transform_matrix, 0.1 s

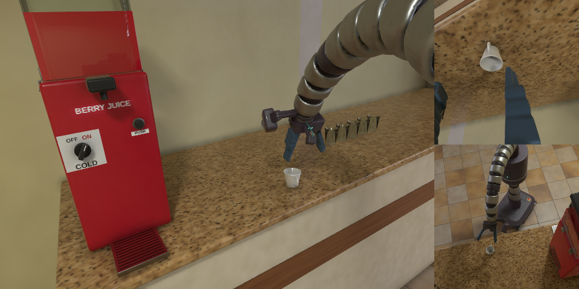R 765 312 1129, 40 24 -88, -50 86 1, 116. Camera -156 280 1514, 89 29 -34, 28 -96 -8
matrix: -0.766 -0.503 0.400 0.765 -0.442 0.864 0.240 0.312 -0.467 0.007 -0.884 1.129; gripper: 0.116

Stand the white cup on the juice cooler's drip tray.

matrix: -0.757 -0.500 0.421 0.780 -0.437 0.866 0.244 0.320 -0.486 0.001 -0.874 1.103
